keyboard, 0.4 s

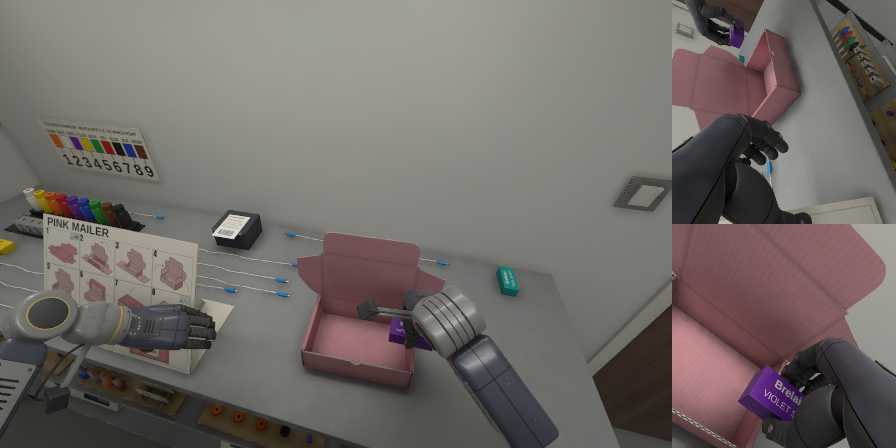R 146 537 339, 0 100 0, 17 0 99, 31, tips 17 24 124, 20 70 125, 4 69 125, -13 68 121, -27 66 109. L -297 552 326, -1 91 42, -100 0 -4, 67, tips 15 -6 124, 21 -87 125, 4 -87 125, -12 -88 121, -27 -88 109. Base. Head 7 38. Camera 1534, 0 61 79, 100 0 0

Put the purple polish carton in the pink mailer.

R> a88 f21 w38 e1 x15 thumb -2 0 0 ring 1 -1 0 little -1 1 0 L> x1
